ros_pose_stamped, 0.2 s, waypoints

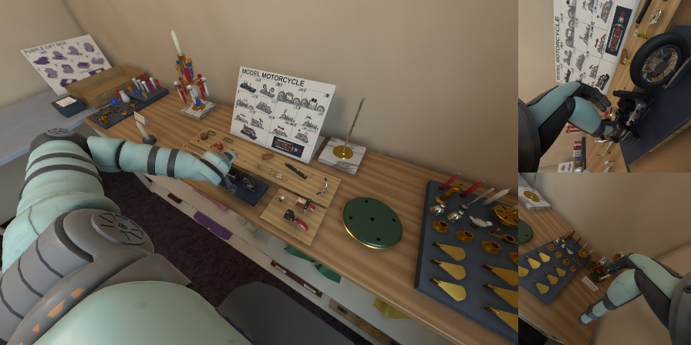R 377 -456 1149, 0 0 -100, 100 0 0, 81, tips 13 -10 103, 18 89 104, 3 90 105. L 424 418 874, 11 50 -86, -99 -4 -15, 27, tips 12 -19 104, 20 -59 105, 5 -59 105. Base. Head 33 44. Camera 124 44 1366, 51 39 -77, 54 -84 -7
right_pose: {position: {x: 0.3767, y: -0.4555, z: 1.1489}, orientation: {x: -0.707, y: -0.707, z: 0.000, w: 0.003}}
right_gripper: {position: 0.0806}
right_thumb: {thumb_x: 0.0126, thumb_y: -0.0103, thumb_z: 0.1033}
right_index: {index_x: 0.0178, index_y: 0.0890, index_z: 0.1043}
right_middle: {middle_x: 0.0034, middle_y: 0.0896, middle_z: 0.1053}
left_pose: {position: {x: 0.4241, y: 0.4179, z: 0.8738}, orientation: {x: -0.709, y: 0.652, z: 0.134, w: 0.232}}
left_gripper: {position: 0.0273}
left_thumb: {thumb_x: 0.0124, thumb_y: -0.0192, thumb_z: 0.1041}
left_index: {index_x: 0.0196, index_y: -0.0594, index_z: 0.1050}
left_middle: {middle_x: 0.0054, middle_y: -0.0587, middle_z: 0.1050}
base: {forward: 0.0000, left: 0.0000, turn_left: 0.000}
head: {pan: 0.575, tilt: 0.769}

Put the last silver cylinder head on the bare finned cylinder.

right_pose: {position: {x: 0.3767, y: -0.4556, z: 1.1488}, orientation: {x: -0.707, y: -0.707, z: 0.000, w: 0.003}}
left_pose: {position: {x: 0.4251, y: 0.4177, z: 0.8844}, orientation: {x: -0.709, y: 0.652, z: 0.134, w: 0.232}}
left_gripper: {position: 0.0275}
left_thumb: {thumb_x: 0.0124, thumb_y: -0.0191, thumb_z: 0.1040}
left_index: {index_x: 0.0196, index_y: -0.0595, index_z: 0.1050}
base: {forward: 0.0000, left: 0.0002, turn_left: 0.000}
head: {pan: 0.573, tilt: 0.768}
